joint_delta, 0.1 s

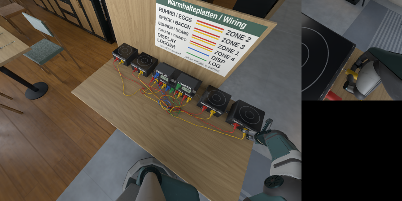R joints -54 63 67 34 78, 438 576 826, -41 44 -80, 82 -20 -53, 2, tips 18 34 106, 18 57 107, 6 46 62. Torso joints 646. Base. Head 108 62. Camera -81 234 1579, -15 45 -88, 95 31 0

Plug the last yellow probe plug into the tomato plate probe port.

R498506488503508498t501512494i502488493m500500501
